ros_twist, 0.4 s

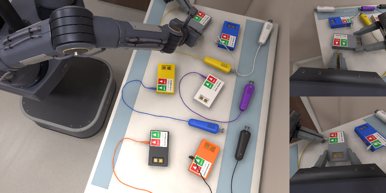R 607 174 821, 29 72 -62, 93 -37 1, 59. L 571 262 817, 73 -28 -63, -36 -93 0, 5. Base. Camera 589 -433 1626, -9 34 -94, 96 28 1

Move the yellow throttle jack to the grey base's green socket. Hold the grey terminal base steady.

right_twist: {linear: {x: 0.000, y: -0.002, z: 0.000}, angular: {x: 0.01, y: 0.01, z: 0.01}}
right_gripper: {position: 0.049}
left_twist: {linear: {x: -0.010, y: -0.041, z: 0.000}, angular: {x: 0.00, y: 0.00, z: 0.00}}
left_gripper: {position: 0.000}
cmd_vel: {linear: {x: 0.000, y: 0.000}, angular: {z: 0.000}}
